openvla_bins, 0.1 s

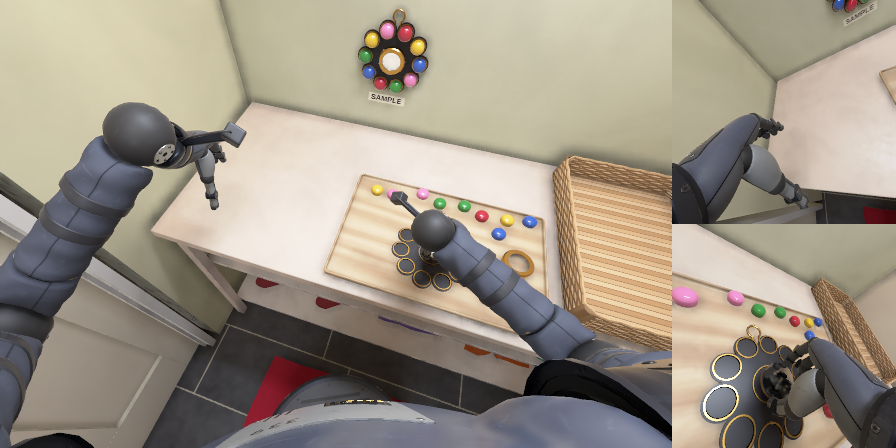R 245 58 723, 0 55 83, 81 -49 32, 34, tips 15 13 124, 15 79 125, 6 44 63, -10 42 57, -22 42 51. L -230 -86 576, 0 55 83, 13 83 -55, 96, tips 15 12 123, 21 -106 124, 4 -106 125, -13 -107 122, -28 -104 102. Camera 1480, 0 -55 -84

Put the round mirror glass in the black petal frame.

128 129 129 128 128 128 50 128 128 128 128 128 128 128 128 128 128 129 127 128 128 128 128 128 128 128 128 128 255 128 128 128 128 128 128 128 128 128 128 128 128 128 128 128
